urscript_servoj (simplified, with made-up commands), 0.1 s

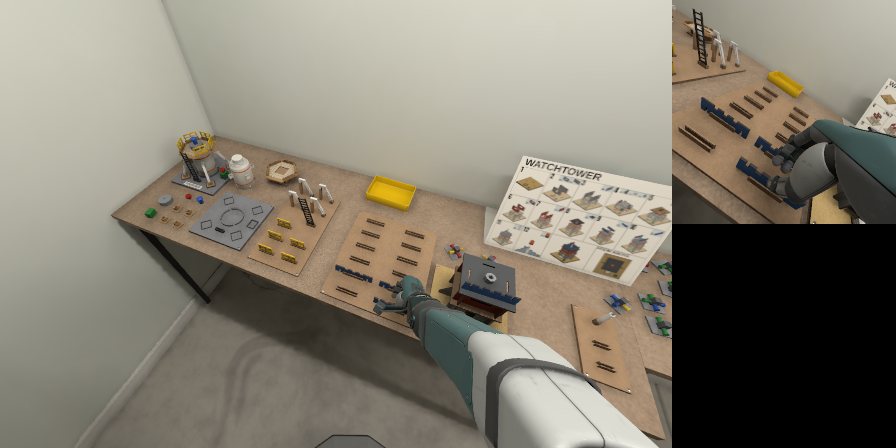R joints -83 30 118 -7 19, 98 544 62, -19 8 -98, 38 93 0, 14, tips 16 32 124, 24 61 126, 7 62 125. Torso joints 643. Base. Head 91 50. Camera -61 250 732, -1 64 -77, 100 1 0
servoj([-1.4537, 0.5186, 2.0646, -0.1145, 0.3384])
rq_move(218)
set_thumb([0.016, 0.032, 0.124])
set_index([0.024, 0.061, 0.126])
set_middle([0.007, 0.062, 0.125])
set_torso([0.643])
set_base([0.000, 0.000, 0.0000])
set_head([1.5806, 0.8740])

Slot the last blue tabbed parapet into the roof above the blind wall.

servoj([-1.4543, 0.5296, 2.0635, -0.1245, 0.3386])
set_thumb([0.015, 0.032, 0.124])
set_middle([0.006, 0.062, 0.125])
set_base([0.000, 0.000, 0.0002])
set_head([1.5787, 0.8740])
